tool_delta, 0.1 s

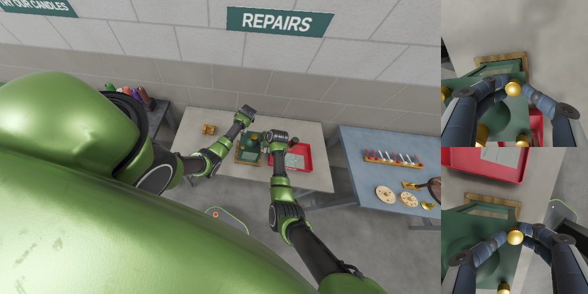R 264 819 426, 1 100 -7, 11 -7 -99, 18, tips 0 -19 144, 12 15 146, -12 17 146. L 161 817 570, -3 100 -6, 38 7 92, 19, tips 0 18 144, 12 -17 146, -12 -18 146. Base. Camera 1018, 0 88 48, 100 0 0

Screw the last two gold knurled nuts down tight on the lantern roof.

R500501498500502465503t500500500i500502500m500502500 L500500497500498473503t500500500i500498500m500497500 B500500500
